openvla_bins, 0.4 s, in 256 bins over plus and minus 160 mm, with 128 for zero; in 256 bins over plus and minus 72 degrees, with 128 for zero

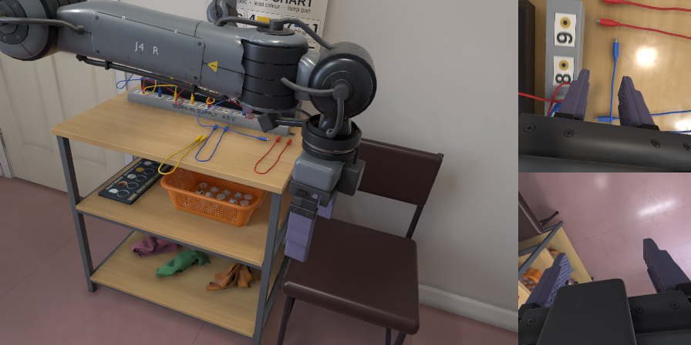R 71 75 524, -9 85 52, -45 43 -78, 94. L -27 -213 1226, 31 86 41, -40 51 -76, 38. Base. Camera 564, 9 -85 -52

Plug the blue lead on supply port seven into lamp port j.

128 128 128 128 128 128 255 123 151 127 111 132 95 124 128 128 128
